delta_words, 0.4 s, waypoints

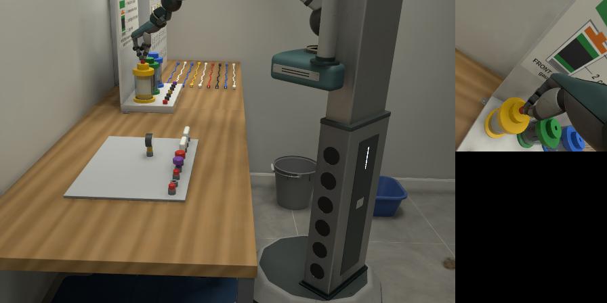R -314 317 1751, -1 100 0, -97 -1 24, 0, tips 15 41 124, 17 51 125, 6 44 73. Base. Camera 518, 1 37 93, 100 -3 0

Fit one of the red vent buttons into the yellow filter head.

R down 19 tipaway 0t501509498i501494498m500500496 B500500500
